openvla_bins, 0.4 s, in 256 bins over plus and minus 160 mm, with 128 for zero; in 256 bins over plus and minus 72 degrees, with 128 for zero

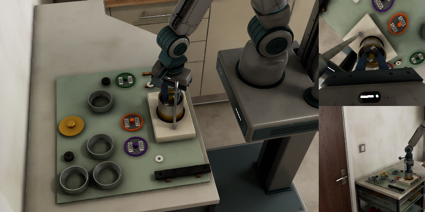R 36 -28 1264, 0 65 76, -90 -33 28, 29. Base. Camera 1059, 0 -65 -76

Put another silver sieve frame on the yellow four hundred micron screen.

124 114 113 128 128 128 68 128 128 128
